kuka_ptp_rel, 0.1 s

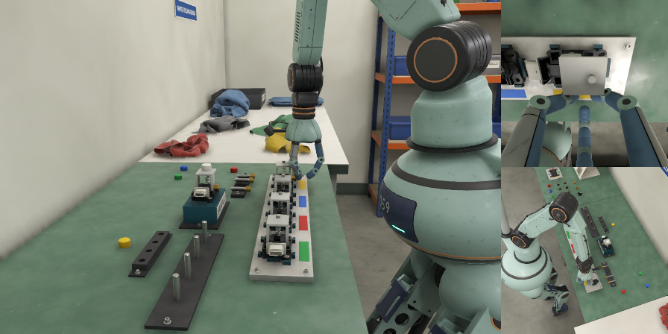R joints 56 32 133 33 13 47, 175 -294 36, 1 1 -100, -70 -71 -1, 21, tips 0 -18 146, 16 9 147, -16 9 146. Torso joints 278. Base. Camera 471 773 364, -14 -95 -27, -99 15 -2

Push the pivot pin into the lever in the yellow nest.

PTP_REL {A1 0.08, A2 -0.01, A3 0.07, A4 0.17, A5 -0.04, A6 -0.25}
GRIP(21.9)
